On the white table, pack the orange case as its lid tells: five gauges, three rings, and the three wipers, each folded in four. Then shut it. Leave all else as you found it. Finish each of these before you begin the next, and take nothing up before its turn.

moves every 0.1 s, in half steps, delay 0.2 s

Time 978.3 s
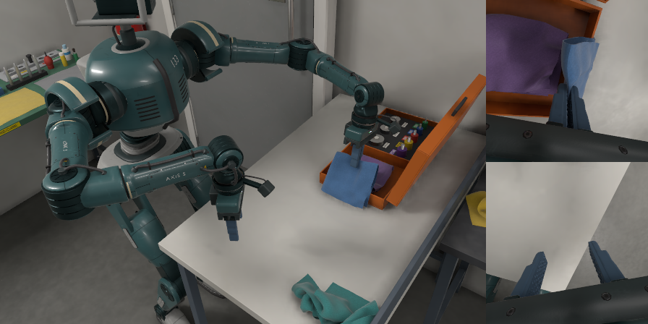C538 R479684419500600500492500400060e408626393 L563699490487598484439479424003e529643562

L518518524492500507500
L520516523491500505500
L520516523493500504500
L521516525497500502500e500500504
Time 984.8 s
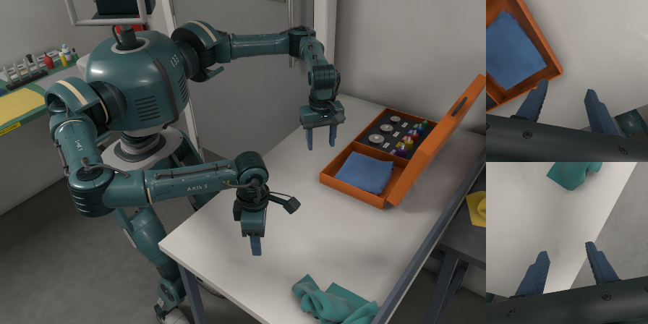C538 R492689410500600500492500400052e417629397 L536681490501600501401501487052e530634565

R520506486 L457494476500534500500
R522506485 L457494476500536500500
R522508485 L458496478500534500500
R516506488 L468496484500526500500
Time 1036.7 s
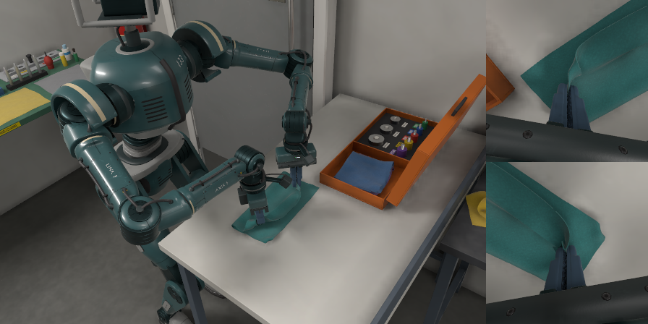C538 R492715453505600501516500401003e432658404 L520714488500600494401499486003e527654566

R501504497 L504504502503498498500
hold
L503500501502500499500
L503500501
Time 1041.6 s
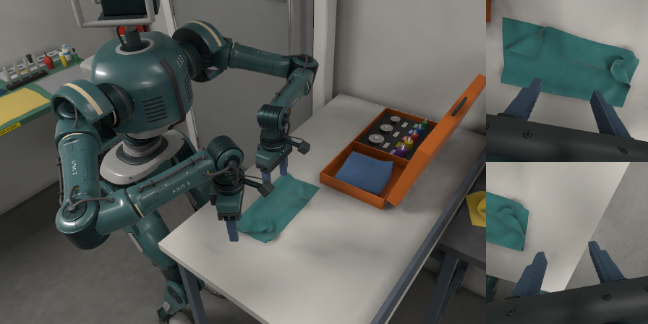C538 R479684419500600499492499400060e411641388 L504699473500600501441500419070e529648544

L498562497
L499560498e493520499
L500548500
L500530500
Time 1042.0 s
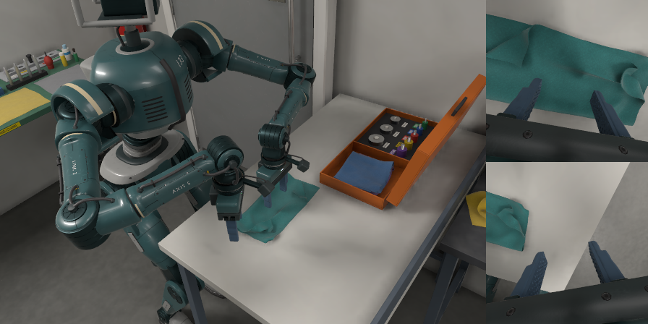C538 R479684419500600499492499400060e411641388 L503713472500600500441500419070e527655544

L500514500
hold
hold
hold
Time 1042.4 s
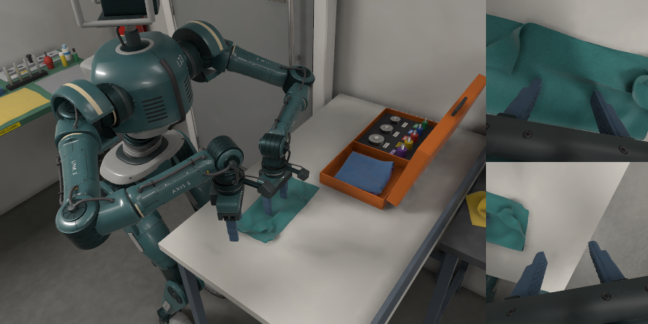C538 R479684419500600499492499400060e411641388 L504719472500600500441500419070e526658544

L500500500
L500502500
L500504500
L500506500
L500506500
L500504500
L500504500
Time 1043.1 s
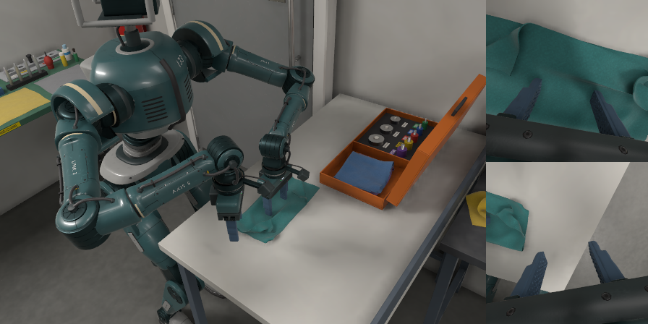C538 R479684419500600499492499400060e411641388 L504720472500600500442500419070e526658544

L498506501
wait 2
L500506500500502500490
L500506500500502500490
L498504501500500500490
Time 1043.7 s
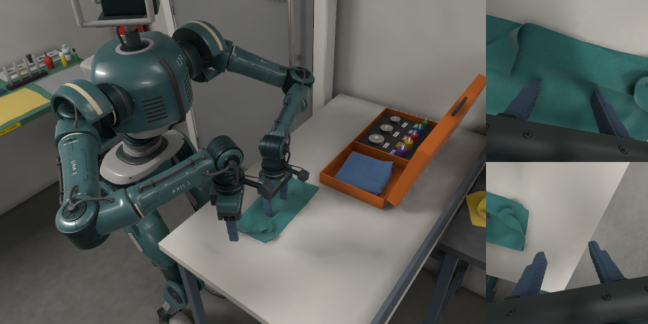C538 R479684419500600499492499400060e411641388 L504720472500600500441500419070e526658544

hold
L500504500501500502490
L501504502501500502490
L501506502500500500490
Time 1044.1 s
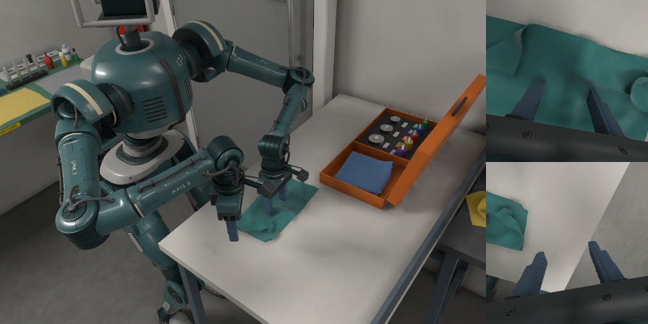C538 R479684419500600499492499400060e411641388 L504720472500600499441500419057e526658544

L498504501500500500490
L498504501500500500490
L498506501500500500490
L501506502500500500490
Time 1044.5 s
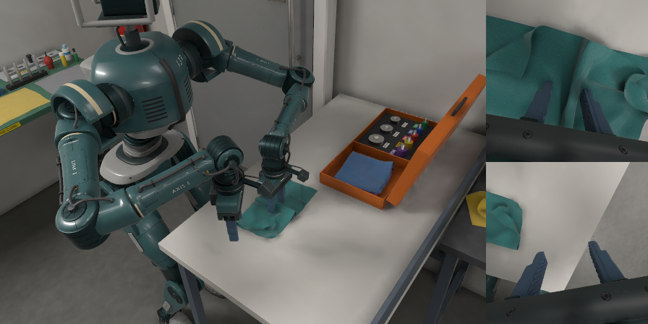C538 R479684419500600499492499400060e411641388 L504720472500600499441500419038e526658544

L501504502501500502490
L499504503501500502490
L498506501500500500490
L500506500502500499491
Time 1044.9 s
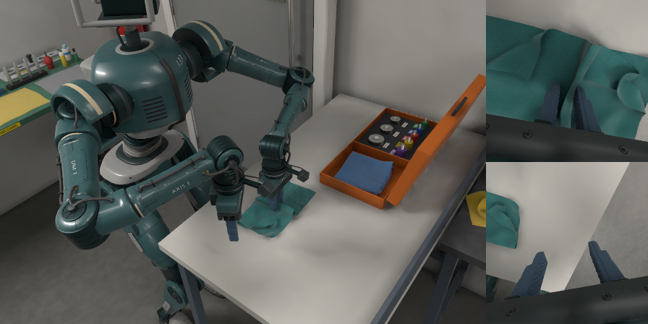C538 R479684419500600499492499400060e411641388 L504720472500600499441499419019e526658544

L498504501502500499494
L499504503500500500495
hold
L501506502
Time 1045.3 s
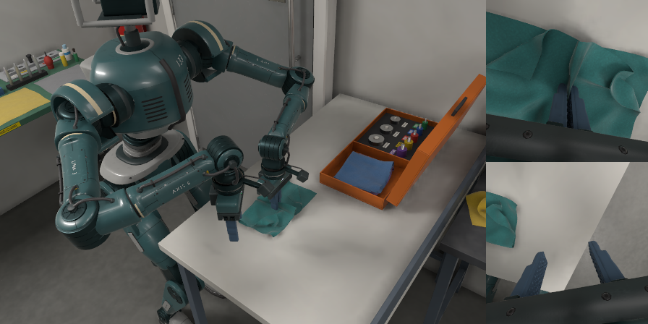C538 R479684419500600499492499400060e411641388 L503720472501600500441500419003e525658544

hold
hold
hold
L501504502
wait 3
L501506502
hold
hold
L501504502
hold
hold
L501506502
hold
hold
L501504502
hold
hold
L501506502
hold
hold
L501504502
hold
hold
L501506502
hold
hold
L501504502
hold
hold
L501506502
hold
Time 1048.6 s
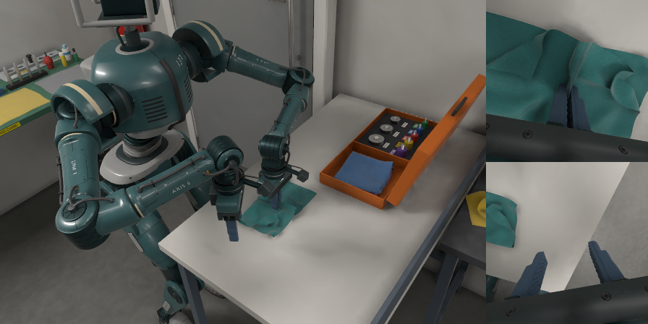C538 R479684419500600499492499400060e411641388 L504720472500600499441500419003e525658544

hold
hold
L501504502
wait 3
L501494502
L499484503
L500470500
L502462499
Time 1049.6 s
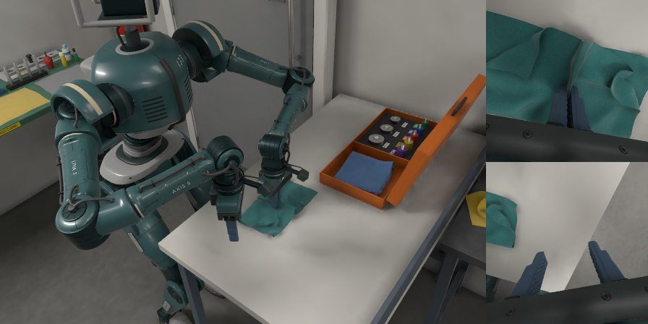C538 R479684419500600499492499400060e411641388 L504719472500600500441500419003e526658544

L500460500
L498460501
L502460499
L500460500
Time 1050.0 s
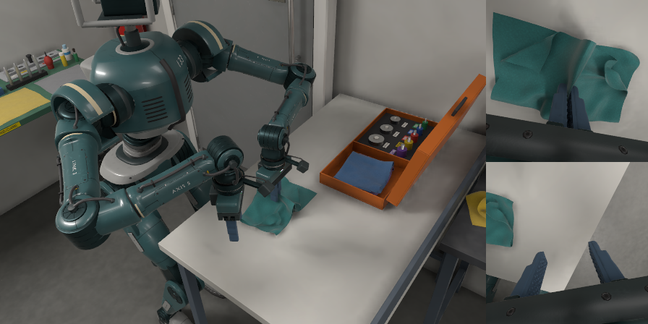C538 R479684419500600499492499400060e411641388 L503711472500600500441500419003e527655544

L500460500
L500460500
L500460500
L500460500
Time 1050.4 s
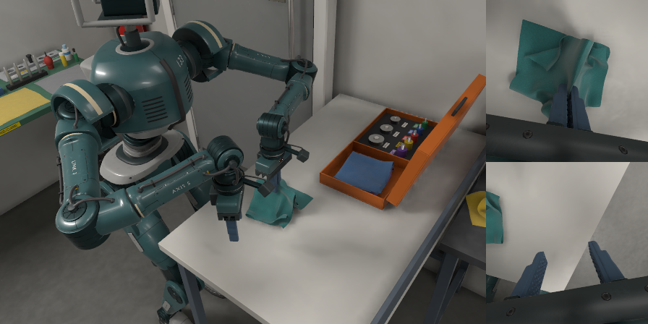C538 R479684419500600499492499400060e411641388 L504702472500600500441500419003e528651544

L500460500
L502460499
L500460500e505476497
L499462498e505476497
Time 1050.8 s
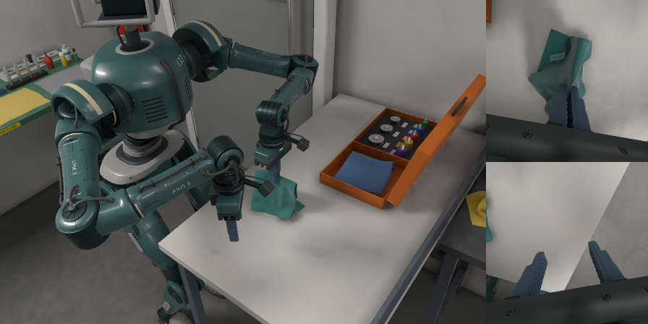C538 R479684419500600499492499400060e411641388 L504692472500600499441500419003e529647543

L500460500
L500460500
L500470500
L500482500
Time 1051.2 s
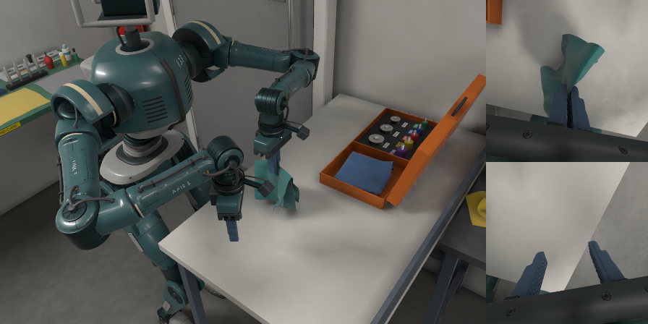C538 R479684419500600499492499400060e411641388 L504684472500600499441500419003e530643542

L502492499
hold
L500500500
hold
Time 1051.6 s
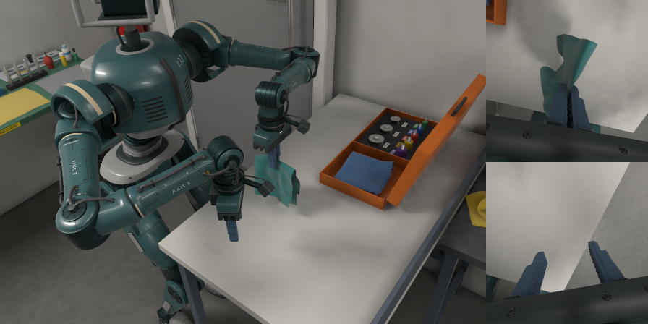C538 R479684419500600499492499400060e411641388 L504681472500600500441500419003e530641542

hold
hold
hold
L514500497
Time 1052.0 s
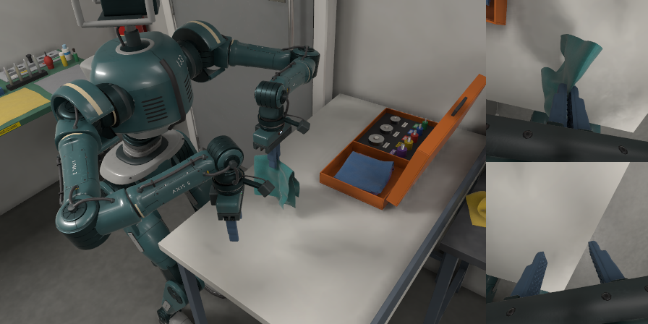C538 R479684419500600499492499400060e411641388 L504681472500600500441500419003e530641542

L531500494500502500500
L546500492
L555502492500502500500
L560502492500504500500
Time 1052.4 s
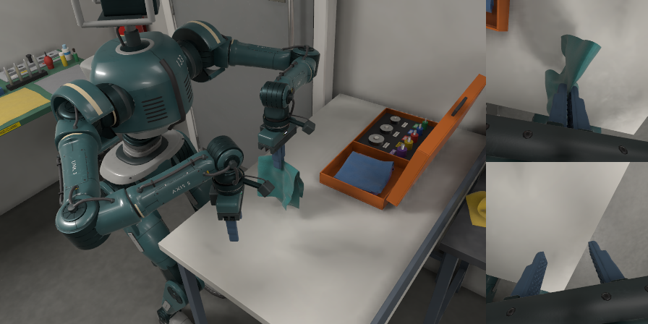C538 R479684419500600499492499400060e411641388 L508681471500600500440500420003e530641542

L560502492500504500500
L561502493500504500500
L560504496
L560504501
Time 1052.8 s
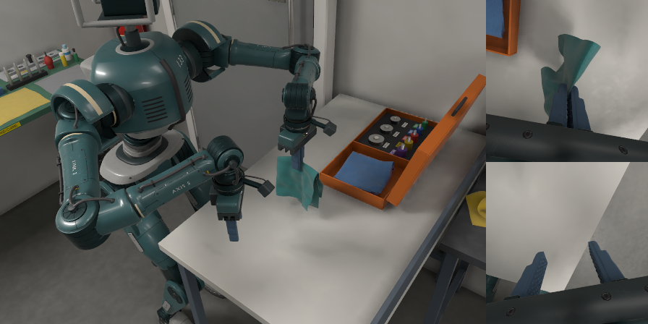C538 R479684419500600499492499400060e411641388 L521681470500600500438500421003e530640543

L559506503
L559508506502502499500
L558512509
L557512511
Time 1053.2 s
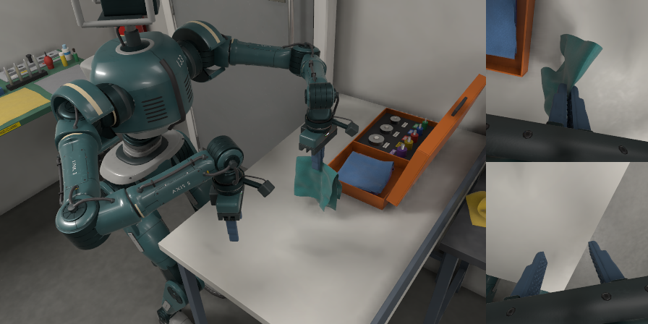C538 R479684419500600499492499400060e411641388 L536683470499600500437500422003e530639544

L554512513e502494508
L543508510
L528504505
L513504502
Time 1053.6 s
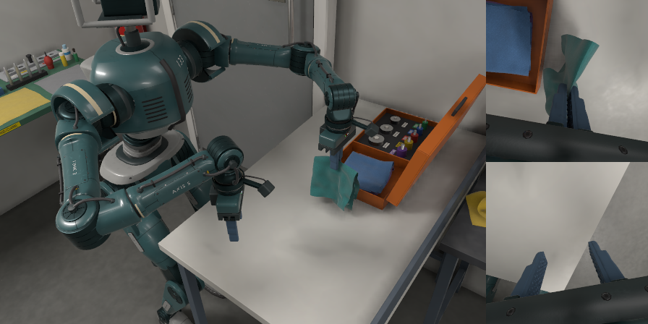C538 R479684419500600499492499400060e411641388 L546685473500600501437500422003e531639545

L503502501
hold
hold
hold
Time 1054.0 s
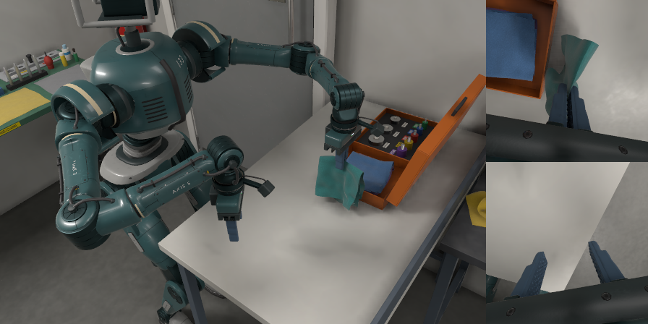C538 R479684419500600499492499400060e411641388 L549686473500600501437500422003e531639545

hold
hold
hold
hold
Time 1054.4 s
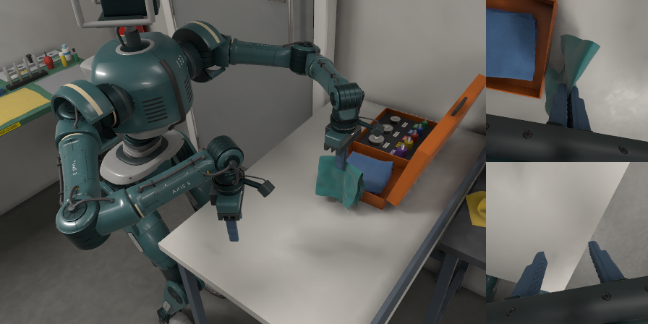C538 R479684419500600499492499400060e411641388 L549686473500600501437500422003e531639545

hold
hold
hold
hold
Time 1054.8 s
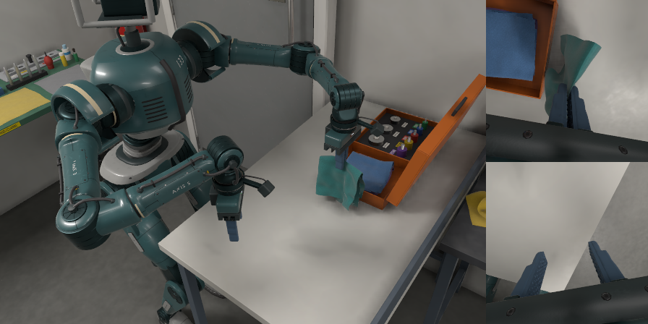C538 R479684419500600499492499400060e411641388 L549686473500600501437500422003e531639545

hold
hold
hold
L506504506498500501500
L511508512495500503500
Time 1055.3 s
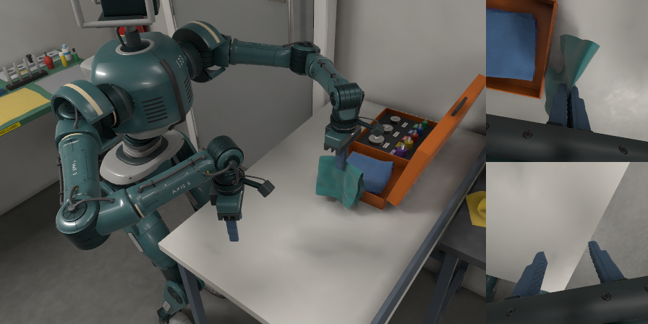C538 R479684419500600499492499400060e411641388 L549686473500600501437500422003e531639545

L515514519493500504500
L519516521493500504500
L520516523494500506500
L520516523496500505500
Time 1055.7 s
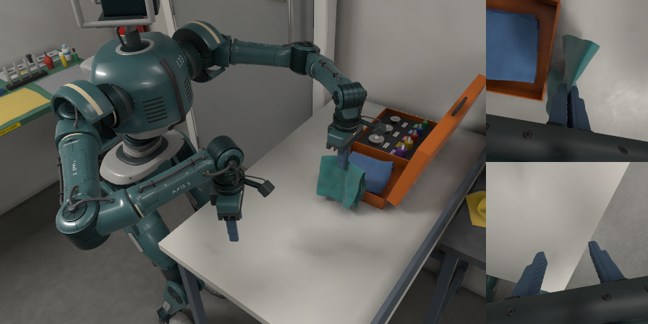C538 R479684419500600499492499400060e411641388 L551687475498600498437497422003e531640549

L520516523495500503500
L521516525493500504500
L521518525494500506500
L522518522494500506500
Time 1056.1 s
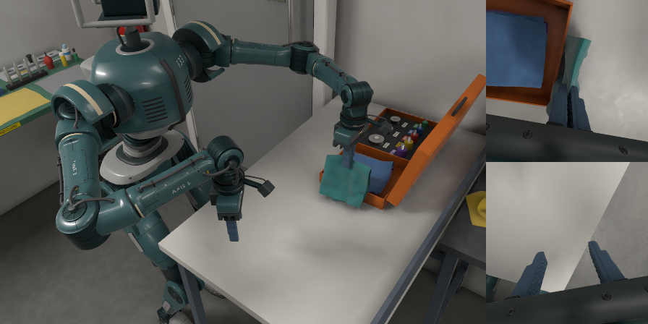C538 R479684419500600499492499400060e411641388 L555691480495600493437492423003e531642554

L519518521491500505500
L520516523491498505500
L520516523492500507500
L520518523492500507500
